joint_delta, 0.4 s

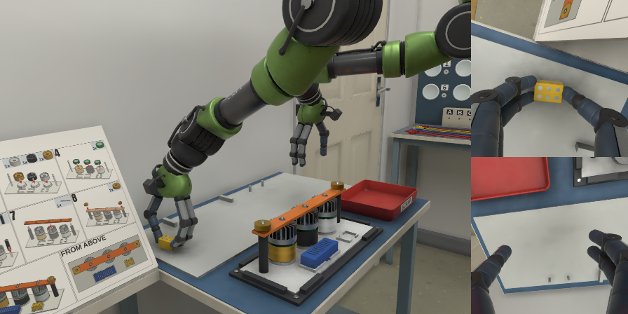R joints -17 9 77 -39 -99 -73, 509 -171 127, 0 0 -100, 4 100 0, 100, tips 0 -60 145, 12 58 146, -12 58 147. L joints -4 20 41 -41 -31 -138, 602 245 25, -5 21 -98, 98 21 0, 30, tips 0 23 144, 12 -25 146, -12 -25 146. Torso joints 844. Base. Camera 2 701 375, 64 -73 -24, -75 -66 -4

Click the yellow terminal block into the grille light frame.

R583484534494515450500t500500500i500500500m500500500 L452399741555334489486t500485495i500514496m500514496 B500500500
